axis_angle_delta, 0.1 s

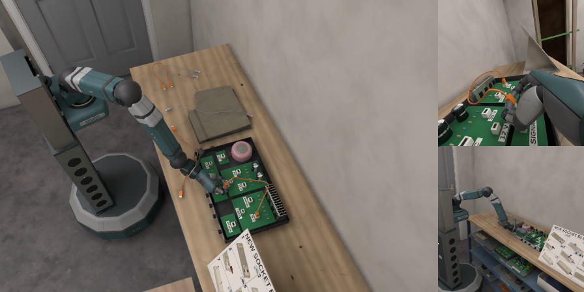R 408 -646 58, 77 -37 -51, -35 -93 14, 2, tips 19 35 105, 18 59 109, 6 45 63. Base. Camera 2 -1204 1410, 30 46 -83, 84 -54 0

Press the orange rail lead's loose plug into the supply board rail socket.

position: 3.5 -1.1 -0.5; rotation: 0.59 0.52 0.62 3.6; gripper: 0.0; thumb: 0.0 1.6 -0.7; index: 0.5 -2.1 -1.6; middle: 0.0 0.0 0.0
base: 0.0 0.0 0.0
